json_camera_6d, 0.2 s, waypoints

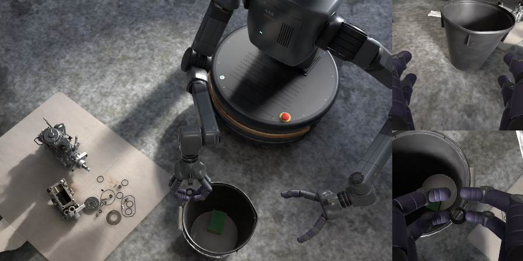R -22 250 1568, 0 85 52, -100 3 -5, 13, tips 22 -18 153, 22 13 152, -22 22 156, -22 -22 156. L 371 327 1602, -88 38 28, -26 -88 38, 151, tips 22 88 176, 22 -88 176, -22 -88 176, -22 88 176. Camera 1823, 3 -47 -88
{"right": {"position": [-0.022, 0.250, 1.568], "rotation": [0.063, 0.520, -0.852, -0.998, 0.034, -0.053], "gripper": 0.013, "thumb": [0.022, -0.018, 0.153], "index": [0.022, 0.013, 0.152], "middle": [-0.022, 0.022, 0.156], "ring": [-0.022, -0.022, 0.156]}, "left": {"position": [0.371, 0.327, 1.602], "rotation": [-0.396, -0.264, -0.880, -0.263, -0.885, 0.384], "gripper": 0.151, "thumb": [0.022, 0.088, 0.176], "index": [0.022, -0.088, 0.176], "middle": [-0.022, -0.088, 0.176], "ring": [-0.022, 0.088, 0.176]}}

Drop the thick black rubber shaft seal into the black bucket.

{"right": {"position": [0.026, 0.273, 1.569], "rotation": [0.060, 0.527, -0.848, -0.998, 0.034, -0.050], "gripper": 0.012, "thumb": [0.022, -0.018, 0.153], "index": [0.022, 0.013, 0.152], "middle": [-0.022, 0.013, 0.152], "ring": [-0.022, -0.013, 0.152]}, "left": {"position": [0.371, 0.326, 1.602], "rotation": [-0.396, -0.265, -0.879, -0.263, -0.885, 0.385], "gripper": 0.151, "thumb": [0.022, 0.088, 0.176], "index": [0.022, -0.088, 0.176], "middle": [-0.022, -0.088, 0.176], "ring": [-0.022, 0.088, 0.176]}}
